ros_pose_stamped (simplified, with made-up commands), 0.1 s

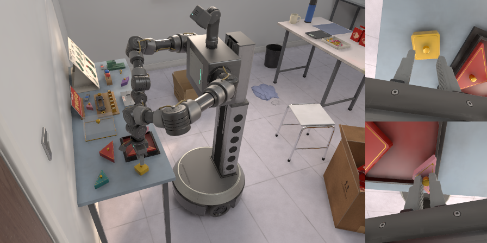R 466 62 84, 0 0 -100, 36 -93 0, 12. L 521 308 80, 0 0 -100, 17 -99 0, 37. Base. Camera 589 1271 1096, -22 -74 -63, -96 29 0
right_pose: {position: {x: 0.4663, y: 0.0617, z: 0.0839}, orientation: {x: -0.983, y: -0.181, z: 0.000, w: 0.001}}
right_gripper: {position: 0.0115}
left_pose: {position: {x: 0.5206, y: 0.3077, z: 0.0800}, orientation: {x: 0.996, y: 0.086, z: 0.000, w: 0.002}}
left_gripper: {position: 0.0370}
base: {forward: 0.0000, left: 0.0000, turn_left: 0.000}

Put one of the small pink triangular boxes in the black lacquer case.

right_pose: {position: {x: 0.4655, y: 0.0616, z: 0.0787}, orientation: {x: -0.984, y: -0.181, z: -0.001, w: 0.001}}
right_gripper: {position: 0.0000}
left_pose: {position: {x: 0.5206, y: 0.3076, z: 0.0801}, orientation: {x: 0.996, y: 0.086, z: 0.000, w: 0.002}}
